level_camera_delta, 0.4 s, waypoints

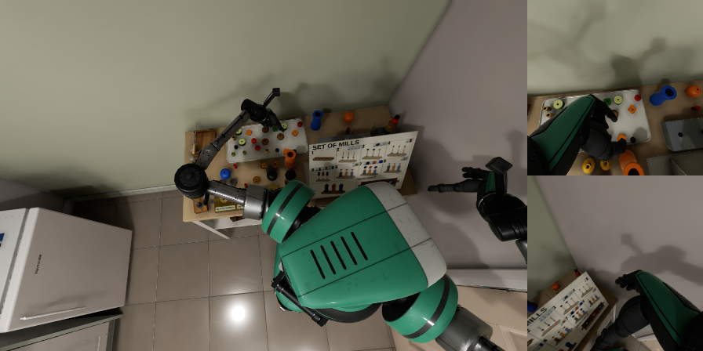R 432 632 216, -32 84 44, 90 13 42, 96, tips 15 -12 123, 21 106 124, 4 106 125, -13 107 122, -28 104 102. L -10 898 578, 57 78 -25, 26 -46 -85, 22, tips 15 -21 124, 15 -73 125, 6 -43 74, -10 -40 66, -21 -39 59. Base. Camera 1070, -9 93 36, 100 9 0

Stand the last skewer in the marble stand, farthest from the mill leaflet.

R500500500t500500500 L355507523493460530500t500499500i500501500m500499500r500500500l500500500 B500500500
